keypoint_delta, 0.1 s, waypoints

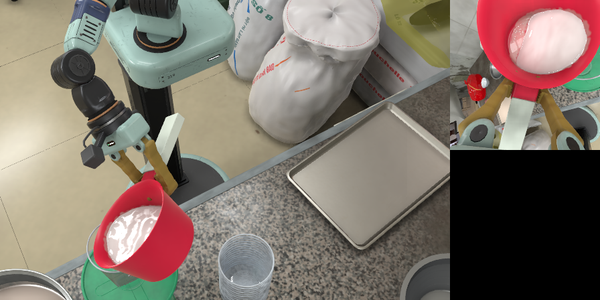R -109 732 404, 52 70 -49, -73 66 18, 27. Camera 1154, 0 84 54, 100 0 0

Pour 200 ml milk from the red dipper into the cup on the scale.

R491514503497496499539464489
